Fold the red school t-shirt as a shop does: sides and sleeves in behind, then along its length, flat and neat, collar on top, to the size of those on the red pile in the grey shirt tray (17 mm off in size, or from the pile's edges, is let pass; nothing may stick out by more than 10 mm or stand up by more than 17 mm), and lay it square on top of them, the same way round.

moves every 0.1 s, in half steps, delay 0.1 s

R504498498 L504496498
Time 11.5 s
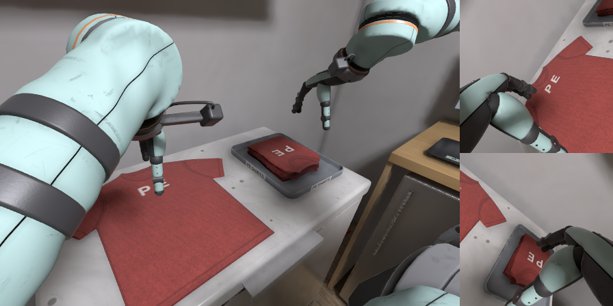C531 R546547368500600500462500592081t513490603i518589604m503590605e626492371 L472556325500600500538500408081t513510603i518411604m503410605e471540236

R503504500 L503502500
R502518501e497508497 L502516501e499512502
R502534501e496520499 L502532501e499532504
R500546503498500499500e495532503 L502546501498500499500e498548506
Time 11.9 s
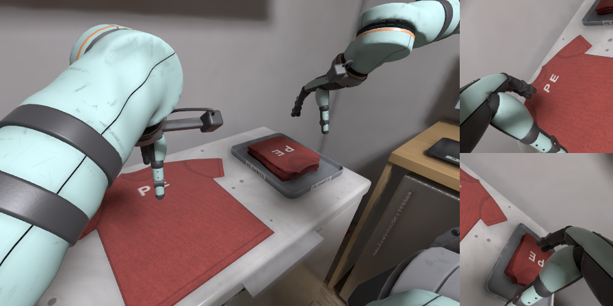C531 R546550368500600500461500592081t513490603i518589604m503590605e625493371 L472559325500600500539499408081t513510603i518411604m503410605e471541236

R500552503e492536506 L500552503e499554504
R503546500e494536508 L503546500e499554504
R503536497e495534506 L504538498e498550506
R504534495e495536509 L504536495e498550506
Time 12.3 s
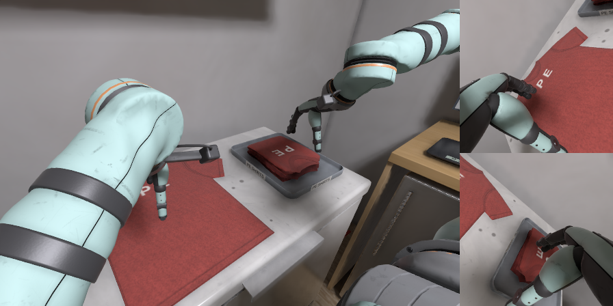C531 R546562369501600499461501592081t513490603i518589604m503590605e624500372 L471571326501600499539499408081t513510603i518411604m503410605e471552236

R505534497e495536509 L504534495e498548506
R504532498e496534507 L503532497e498544506
R503530497e496534505 L503530497e498544506
R504520495502500501500e499532502 L503520497502500501500e498542509
